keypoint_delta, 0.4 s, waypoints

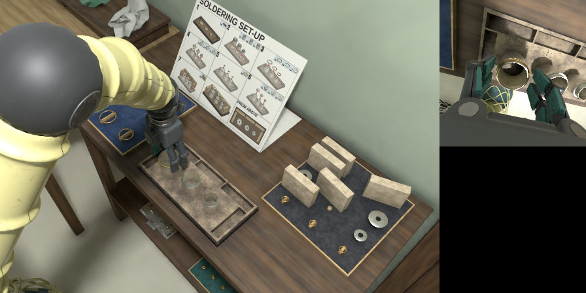R -131 882 646, 0 100 0, 69 0 -73, 68. Camera 977, 0 79 61, 100 0 0

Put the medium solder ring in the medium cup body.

R497485503500500499500499499
